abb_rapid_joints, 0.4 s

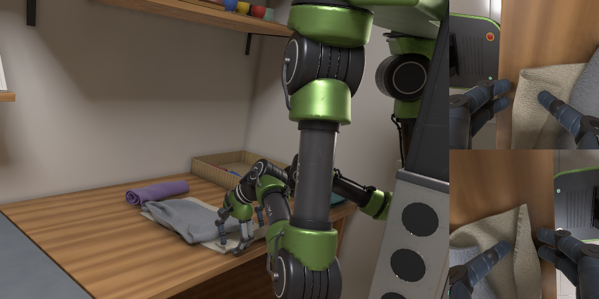R joints -34 -26 133 -25 -72 -143, 336 -108 23, 6 0 -100, -100 5 -5, 32, tips 0 -25 145, 12 24 146, -12 24 146. L joints -41 -23 132 -28 -76 -139, 332 75 25, 5 0 -100, 100 1 5, 32, tips 0 25 145, 12 -24 147, -12 -24 146. Torso joints 588. Base. Camera -284 892 533, 62 -75 -23, -74 -66 13
T_ROB_R: MoveAbsJ [-33.8,-26.1,133.4,-25.1,-71.9,-143.3], vmax, fine, tool0;
T_ROB_R: g_MoveTo 31.6;
T_ROB_R: Set_thumb [0.0,-24.9,145.2];
T_ROB_R: Set_index [11.5,23.9,146.5];
T_ROB_R: Set_middle [-11.5,23.7,146.2];
T_ROB_L: MoveAbsJ [-40.8,-23.1,131.8,-27.9,-75.5,-139.4], vmax, fine, tool0;
T_ROB_L: g_MoveTo 31.9;
T_ROB_L: Set_thumb [0.0,24.9,145.2];
T_ROB_L: Set_index [11.5,-24.1,146.6];
T_ROB_L: Set_middle [-11.5,-24.2,146.5];
Set_torso [587.9];
Set_base [0.0,0.0,0.0];

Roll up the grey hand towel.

T_ROB_R: MoveAbsJ [-33.5,-26.0,133.0,-25.0,-71.5,-143.5], vmax, fine, tool0;
T_ROB_R: g_MoveTo 31.7;
T_ROB_R: Set_thumb [0.0,-25.0,145.2];
T_ROB_R: Set_index [11.5,23.8,146.5];
T_ROB_R: Set_middle [-11.5,22.8,145.6];
T_ROB_L: MoveAbsJ [-40.6,-23.1,131.4,-27.8,-75.0,-139.4], vmax, fine, tool0;
T_ROB_L: g_MoveTo 32.3;
T_ROB_L: Set_thumb [0.0,25.7,145.3];
T_ROB_L: Set_index [11.5,-24.0,146.6];
T_ROB_L: Set_middle [-11.5,-24.0,146.5];
Set_base [0.0,-0.1,0.0];
